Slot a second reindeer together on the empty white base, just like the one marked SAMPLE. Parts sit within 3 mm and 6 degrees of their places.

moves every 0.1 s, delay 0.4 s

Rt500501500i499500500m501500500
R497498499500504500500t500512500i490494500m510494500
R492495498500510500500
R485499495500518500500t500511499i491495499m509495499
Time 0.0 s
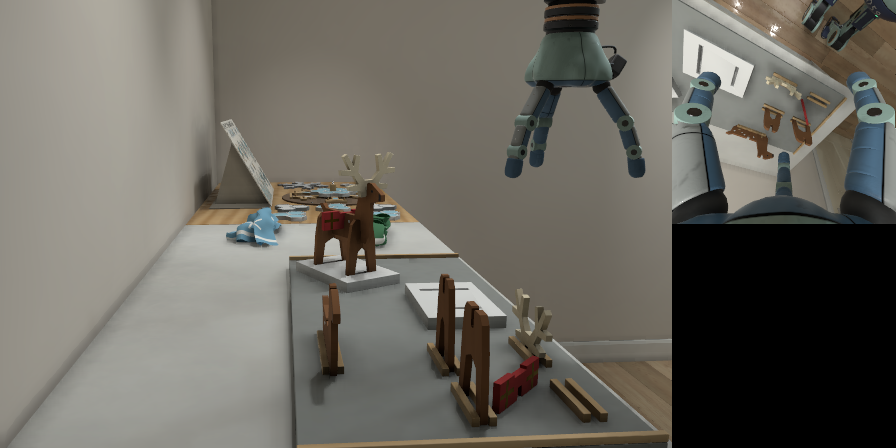C511 R568517438500600499505499400142t500418647i571541647m429541647e642429400

R477507492500525500500t500507499i491495499m509495499
R473513491500529500500t500506500i490495500m510495500
R472516492500530501500t500505500i490494500m510494500
R473518492500530501500t500506500i489494500m511494500
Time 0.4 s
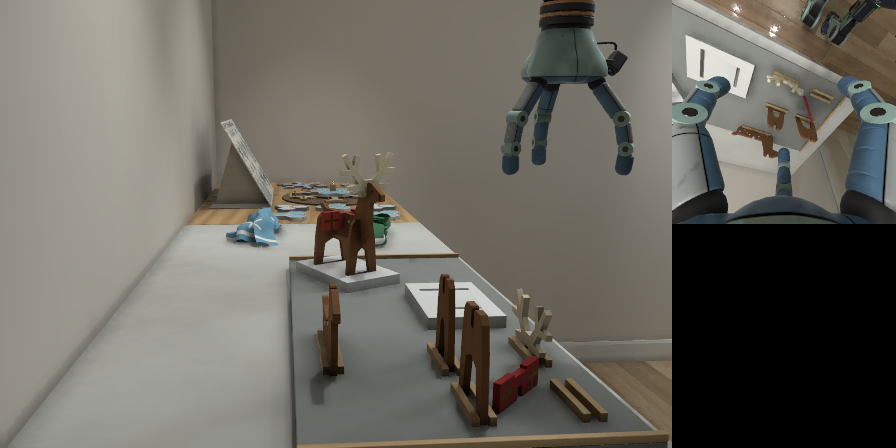C511 R566516437500600499495499400126t500429647i561535647m439535647e642430401

R474517492500529501500t500507500i490494500m510494500
R474517491500530500500t500508500i490494500m510494500
R474517491500530501500t500508500i490494500m510494500
R475519492500529501500t500508500i490494500m510494500
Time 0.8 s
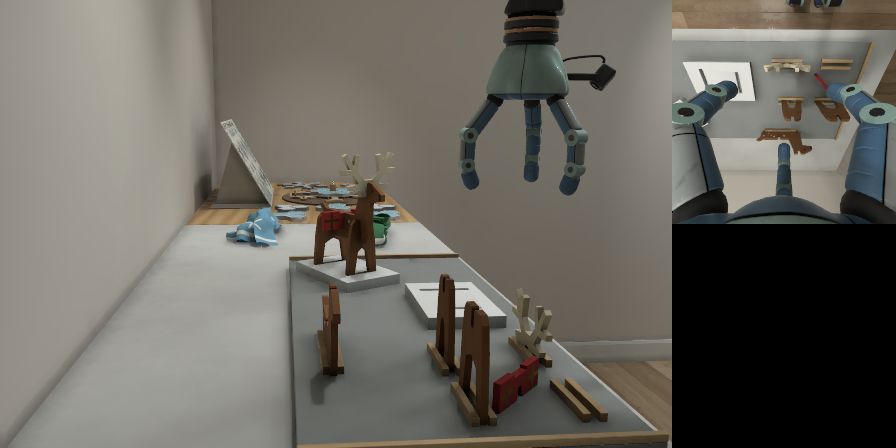C511 R554522433500600500453500412105t500437647i551529647m449529647e633431404

R477520493500529501500t500509500i490494500m510494500
R479522493500529501500t500510500i490494500m510494500
R483523495500527501500t500512500i496497500m504497500
R489521496500522501500t500512500i496498500m504498500
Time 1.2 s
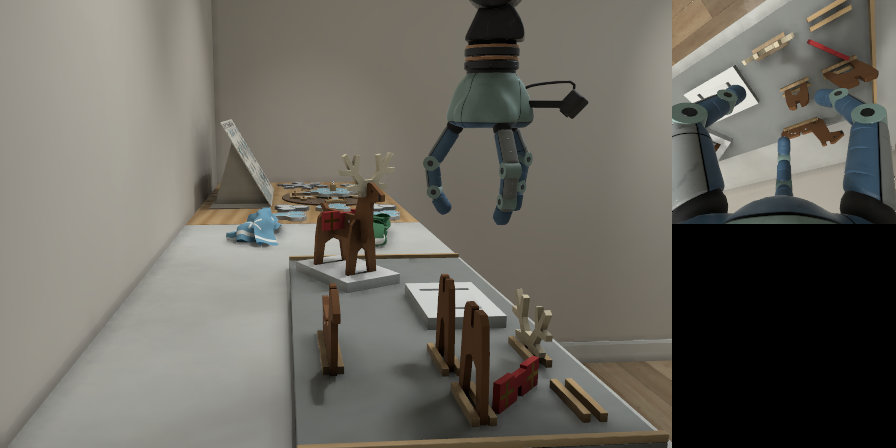C511 R543529429500600500419500441080t500446646i539523647m461523647e622435407

R495517498500517500500t500511500i498499500m502499500
R498511499500511500500t500502500i494497499m506497499
R500505500t500504500i499499500m501499500
Rt500504499i495497499m505497499
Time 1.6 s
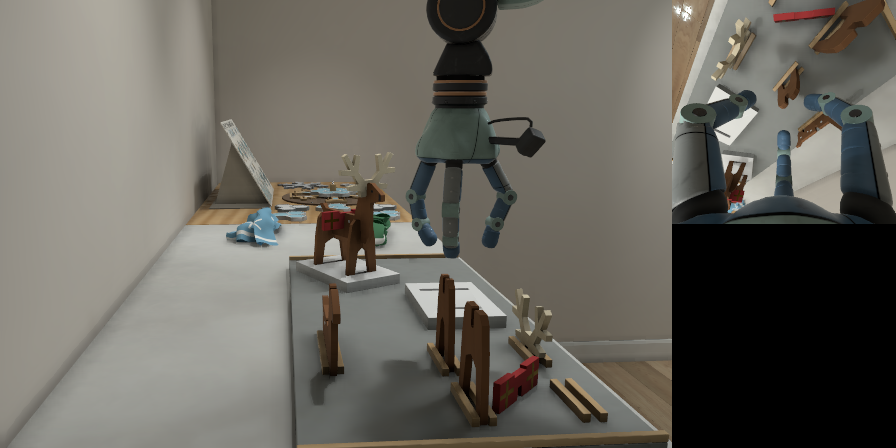C511 R534539427500600500402500479057t500459647i530517647m470517647e612439408

Rt500509498i491495497m508495497
Rt500501500i502501500m498501500
hold
hold
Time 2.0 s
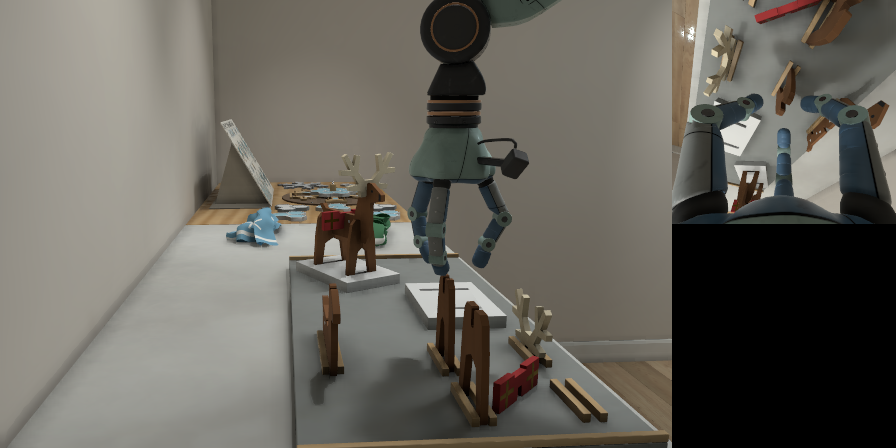C511 R533543426501600500400501492047t500466647i526515646m474515646e609441409

Ri503502501
hold
R499504500
R498510499
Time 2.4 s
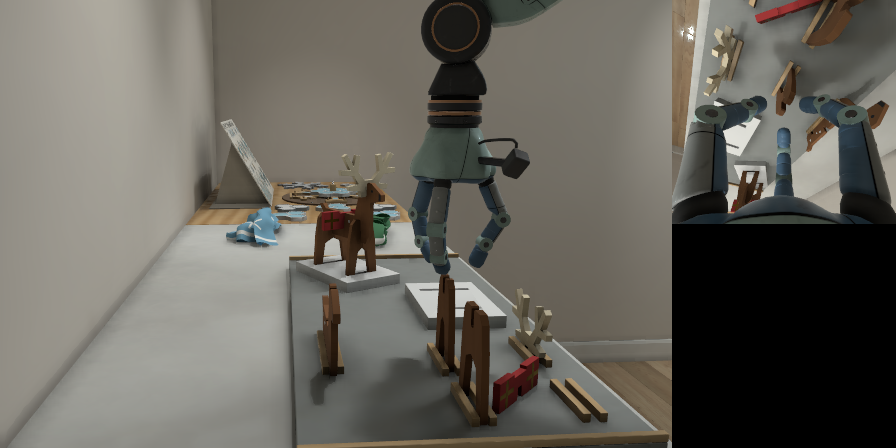C511 R533543426500600500400500492045t500469646i526515646m474515646e609441409

R499517498
R500522499499499501500
R500521500
R500517500500500500500
R500510500
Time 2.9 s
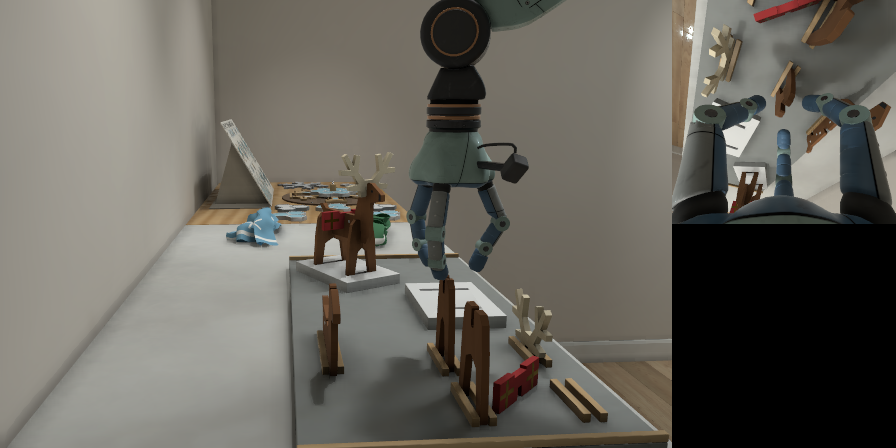C511 R533545426500600500400500492048t500468646i528516647m472516646e608442409

hold
hold
Rt500502500i498499500m502499500
Rt500504502i497498501m503498501
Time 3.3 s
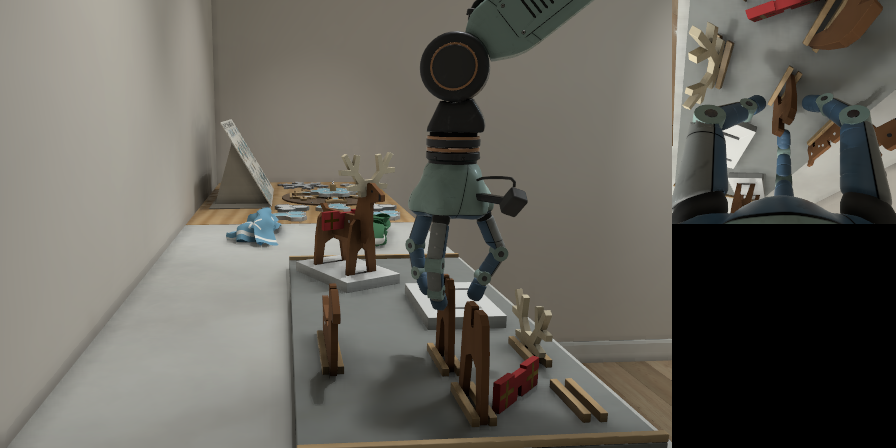C511 R533554426500600500400500491048t500468646i528516647m472516646e604444410

Ri497498501
Rt500504502i496498501m503498501
Rt500504501i495497499m504498500
Rt500504501i495497499m505498499
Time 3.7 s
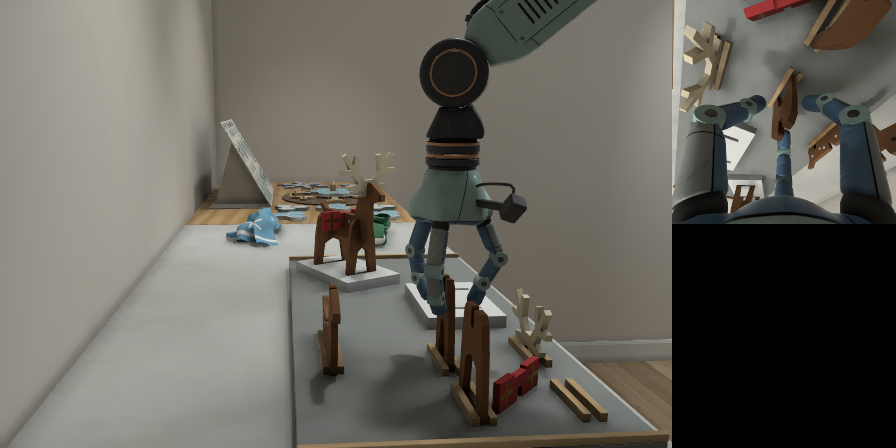C511 R533555426500600500400500491048t500468646i528516647m472516646e604444410

Rt500504501m504498499
Rt500505500
Rt500507499
Rt500507499
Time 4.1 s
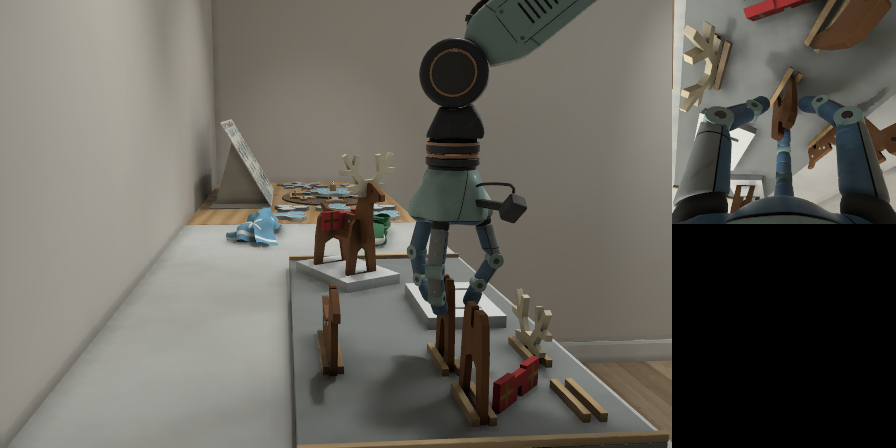C511 R533555426500600500400500491039t500473649i523513647m476514647e604444410

Rt500507498
Rt500507498
Rt500506498
hold
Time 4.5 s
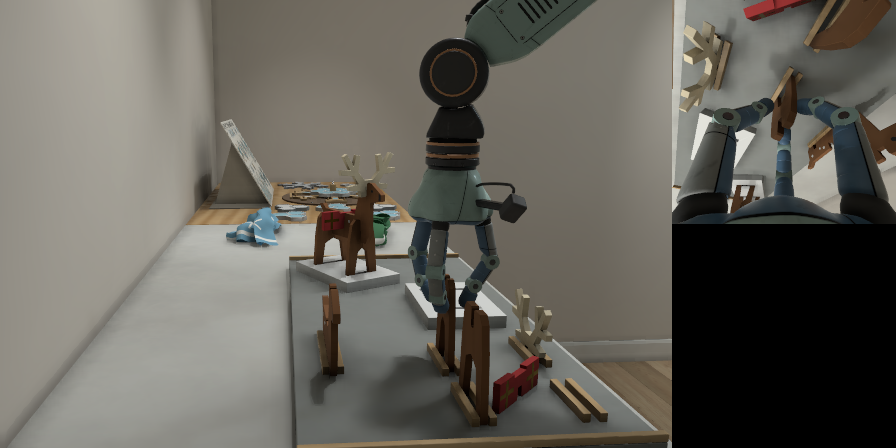C511 R533555426500600500400500491029t500479649i520512647m480512646e604444410

hold
Rt500502500
R500497500t500503500
R500493500t500504500
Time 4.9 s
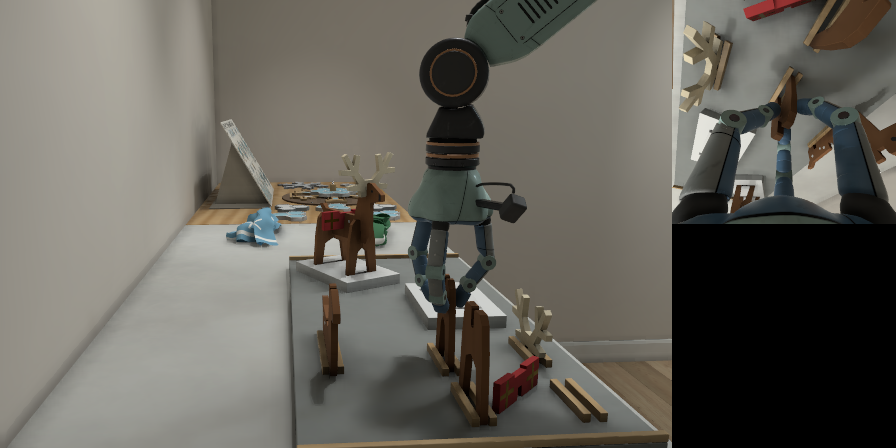C511 R533555426500600500400500491024t500487647i520511647m480512646e604444410

R500487500t500504499m501499500
R499482500t500504499i499499500m501498501
R499482500t500503498i499498500
R500485500t500502498i499497500m502496500
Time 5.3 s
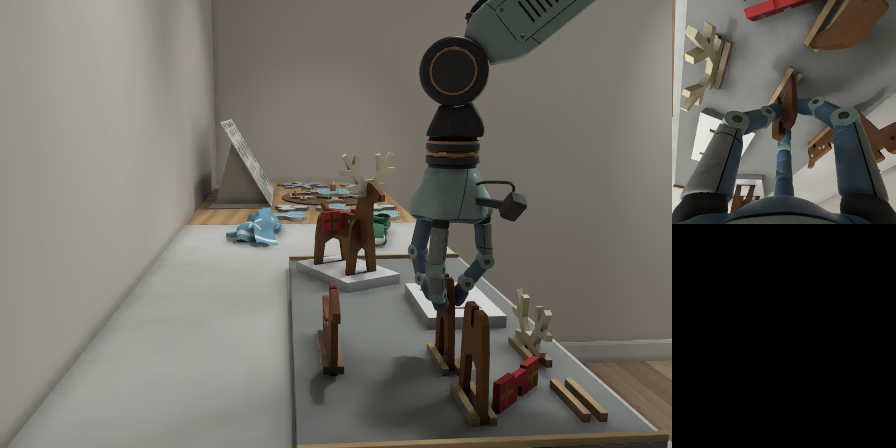C511 R533554426500600500400500491022t500490647i520512647m480512646e604444410

R500491500t500500498i499496499
Rt500499498i499496499m502495498
hold
hold
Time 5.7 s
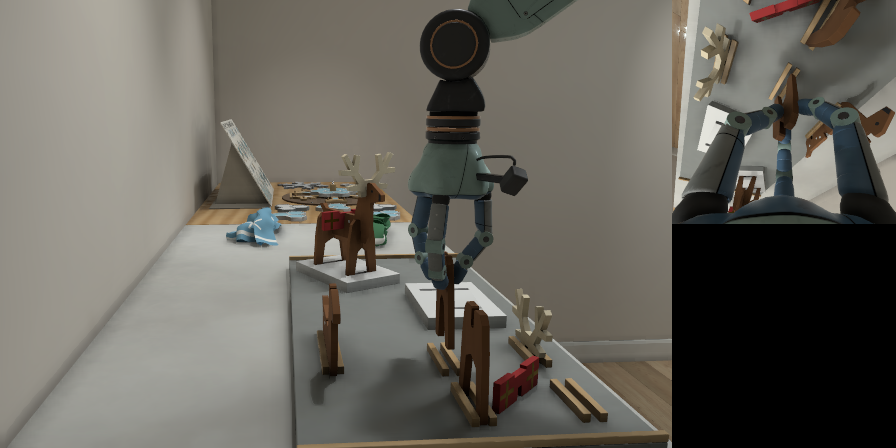C511 R533547426500600500400500491021t500491647i520512647m480512648e607442409

R501496503500494499500
R503491507500486498500
R505491514501478497500
R507494520501472496500
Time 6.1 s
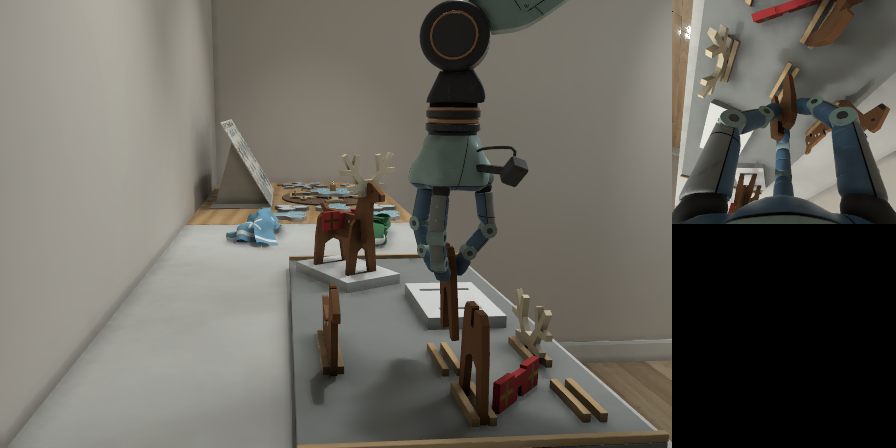C511 R533545426500600500400500491021t500488646i520510647m481509646e608442409

R508498523502469496500
R509500524502469496500
R510501525503469496500
R510502525503469496500
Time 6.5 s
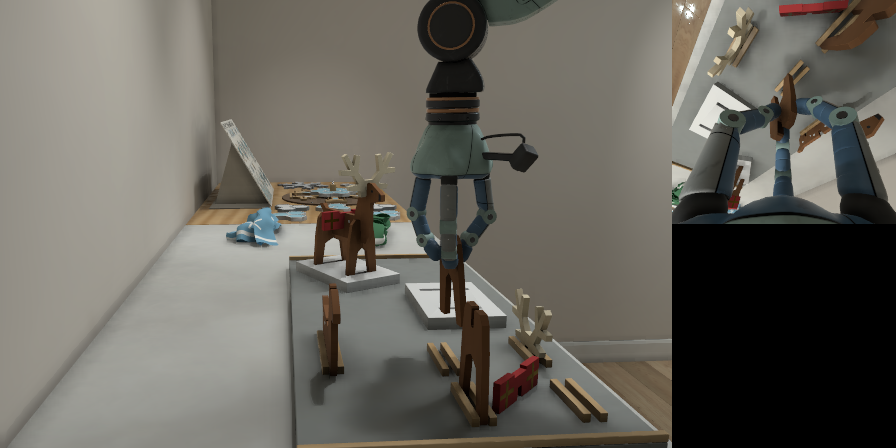C511 R535542430503600501406503467021t500488646i520510647m481509646e609441410

R509503524504469497500
R509503523504469497500
R510503523504469498500
R510504523505469498500
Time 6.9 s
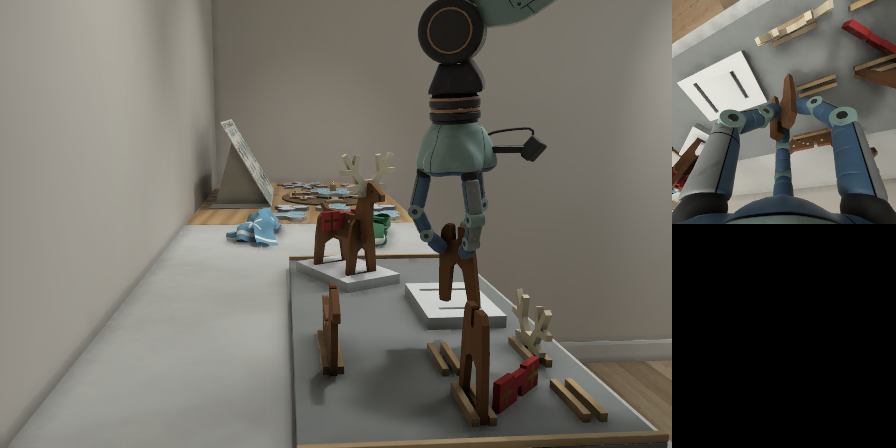C511 R539542441507600506431509428021t500488646i520510647m481509646e609442412

R508506521505471499500
R507508518504474499500
R506510512503479500500
R503510506502485500500
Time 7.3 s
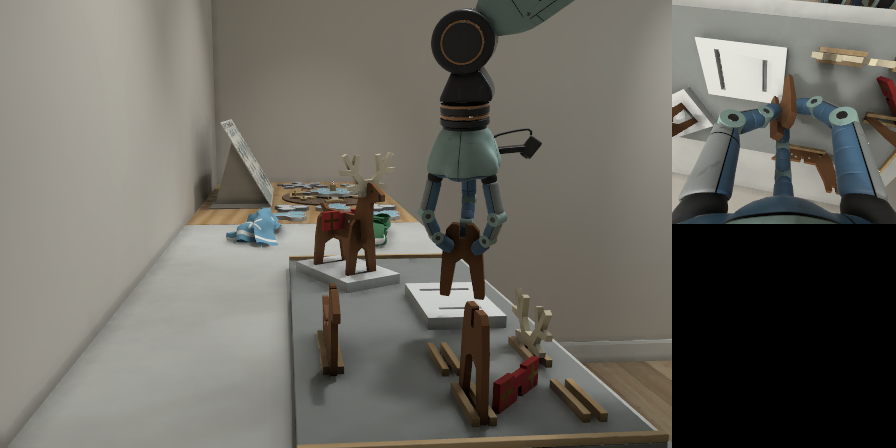C511 R543544452505599515472516405021t500488646i520510647m481509646e610441413

R501506503502492500500
R500502501501497500500
hold
hold
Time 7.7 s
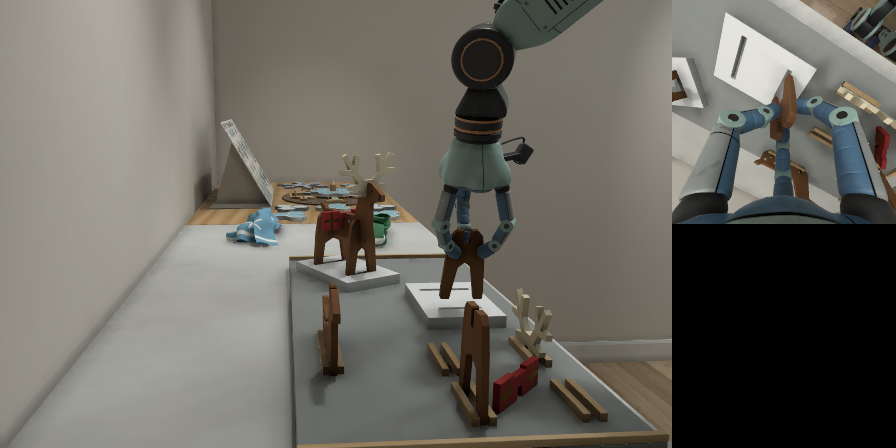C511 R545547459499598521507521402021t500488646i520510647m481509646e612440414

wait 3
R500502499502500499500
R500505499503500498500
R500505499502500498500
R500503499502500499500
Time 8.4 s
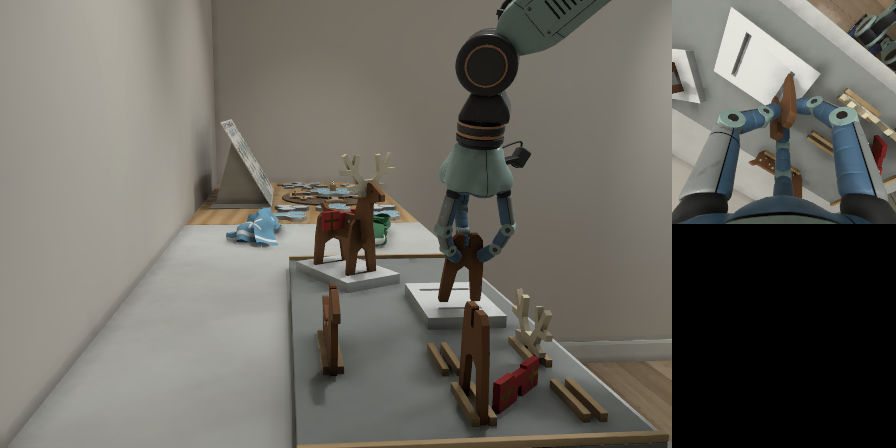C511 R545548460498598522512522403021t500488646i520510647m481509646e612440414

hold
hold
hold
hold
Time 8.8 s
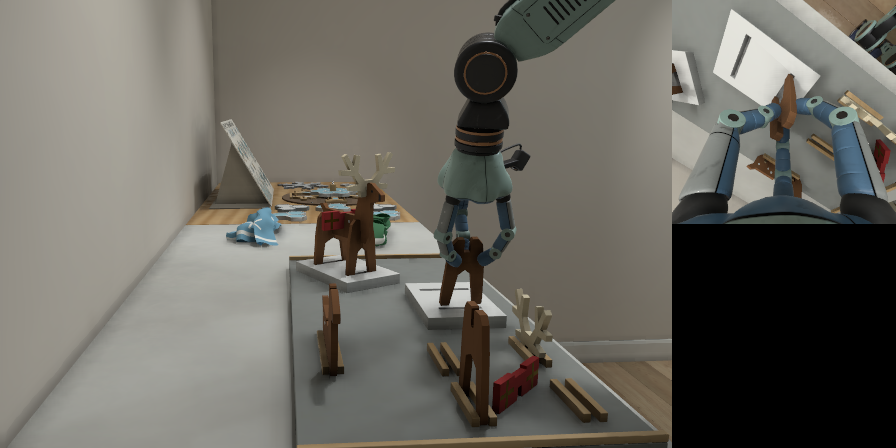C511 R545550459500597525512524404021t500488646i520510647m481509646e611441414

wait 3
R500501500
R501503499500499500500
R501503497
R500501497499500500500
R500500502495500499500
R499500506491501498500
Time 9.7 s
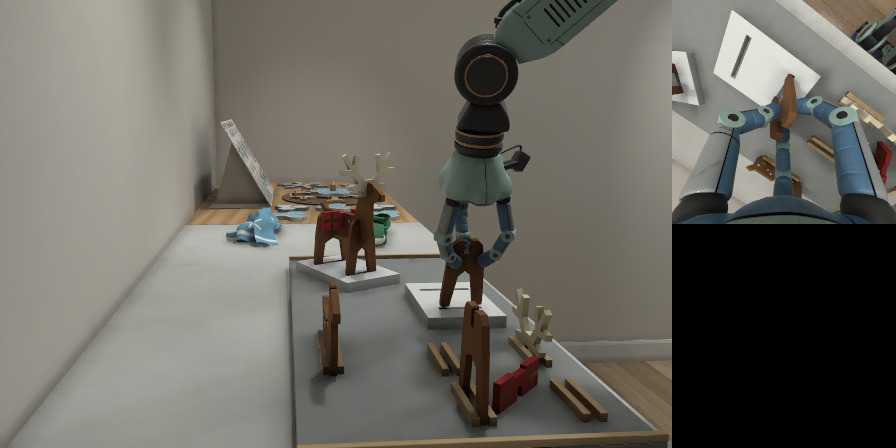C511 R545550459500597526512526404021t500488646i520510647m481509646e611441414

R497500506492504499500
R498500504495506500500
R500500503496504501500
R501501505495501502500
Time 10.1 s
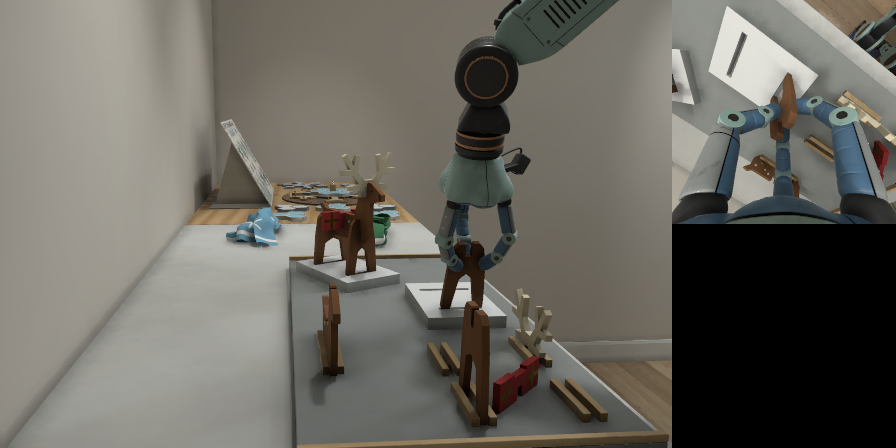C511 R546551459501597523513523404021t500488646i520510647m481509646e610441414

R502501507493499502500t500504500i500504500m498505501
R502502508491498501500t500505500i501505500m497507501
R501504509490498500500i501506500m498507501
R500506509491498500500t500505499m498503500
